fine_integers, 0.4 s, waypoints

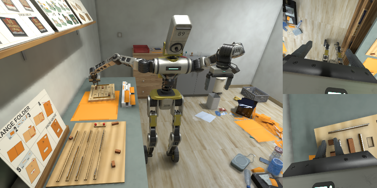R -314 -700 902, -48 -6 -87, -12 99 0, 25. L 464 155 1226, 0 0 -100, 0 -100 0, 110. Base. Camera 1208 -337 1603, -87 7 -48, 8 100 2
-31444,-69962,90160,1584,-26274,429,2494,46414,15548,122593,31411,27,-2,11000,0,0,0

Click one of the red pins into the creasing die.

-31493,-69942,92577,1590,-26274,401,2494,46403,15536,122607,31409,26,-3,11000,4,-1,1
